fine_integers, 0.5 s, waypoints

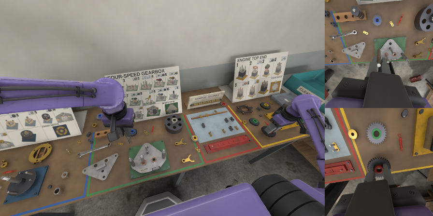R 312 -678 60, 0 0 -100, -1 -100 0, 25. L 394 62 214, 1 0 -100, -26 -97 0, 14. Base. Camera 126 -20 633, 64 -16 -75, -24 -97 0
31235,-67840,6009,-31401,115,-14,2523,39350,6197,21380,-31112,4135,-100,1401,0,0,0

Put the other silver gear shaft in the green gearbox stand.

31231,-67858,6122,-31404,-31,-17,0,32999,-1830,17557,-31179,4142,-78,39,21,-3,-3
